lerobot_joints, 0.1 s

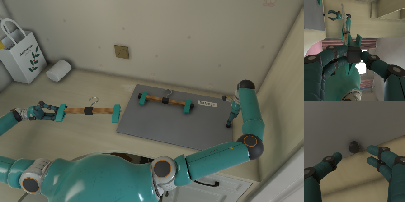R joints 128 107 -94 76 104 -92 27, 489 -583 77, 0 1 -100, 86 -52 0, 45, tips 0 -31 146, 12 31 147, -12 31 146. L joints 5 95 13 98 18 84 -109, 414 310 178, 0 -97 24, 0 24 97, 21, tips 0 19 145, 12 -19 146, -12 -19 146. Torso joints 270. Base. Camera -222 -209 987, 67 5 -74, 6 -100 -1
{"right_j1.pos": 128.2, "right_j2.pos": 106.9, "right_j3.pos": -93.8, "right_j4.pos": 75.7, "right_j5.pos": 104.4, "right_j6.pos": -91.9, "right_j7.pos": 27.1, "right_grip.pos": 36, "right_thumb_x.pos": 0.0, "right_thumb_y.pos": -31.2, "right_thumb_z.pos": 145.8, "right_index_x.pos": 11.5, "right_index_y.pos": 30.8, "right_index_z.pos": 146.6, "right_middle_x.pos": -11.5, "right_middle_y.pos": 30.8, "right_middle_z.pos": 146.5, "left_j1.pos": 5.1, "left_j2.pos": 94.7, "left_j3.pos": 13.1, "left_j4.pos": 98.0, "left_j5.pos": 17.5, "left_j6.pos": 83.7, "left_j7.pos": -109.2, "left_grip.pos": 16, "left_thumb_x.pos": 0.0, "left_thumb_y.pos": 18.8, "left_thumb_z.pos": 145.0, "left_index_x.pos": 11.5, "left_index_y.pos": -18.7, "left_index_z.pos": 146.0, "left_middle_x.pos": -11.5, "left_middle_y.pos": -18.9, "left_middle_z.pos": 146.2, "t1.pos": 270.4, "forward.pos": 0.0, "left.pos": 0.0, "turn_left.pos": 0.0}

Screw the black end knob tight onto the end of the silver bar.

{"right_j1.pos": 126.8, "right_j2.pos": 107.2, "right_j3.pos": -94.4, "right_j4.pos": 76.7, "right_j5.pos": 104.9, "right_j6.pos": -90.0, "right_j7.pos": 27.2, "right_grip.pos": 27, "right_thumb_x.pos": 0.0, "right_thumb_y.pos": -25.6, "right_thumb_z.pos": 145.8, "right_index_x.pos": 11.5, "right_index_y.pos": 25.8, "right_index_z.pos": 146.6, "right_middle_x.pos": -11.5, "right_middle_y.pos": 25.9, "right_middle_z.pos": 146.5, "left_j1.pos": 5.5, "left_j2.pos": 94.5, "left_j3.pos": 12.6, "left_j4.pos": 98.2, "left_j5.pos": 17.9, "left_j6.pos": 83.7, "left_j7.pos": -109.4, "left_grip.pos": 4, "left_thumb_x.pos": 0.0, "left_thumb_y.pos": -8.2, "left_thumb_z.pos": 130.6, "left_index_x.pos": 11.5, "left_index_y.pos": -0.4, "left_index_z.pos": 139.8, "left_middle_x.pos": -11.5, "left_middle_y.pos": -1.9, "left_middle_z.pos": 140.6, "t1.pos": 270.5, "forward.pos": -0.1, "left.pos": -0.1, "turn_left.pos": 0.0}
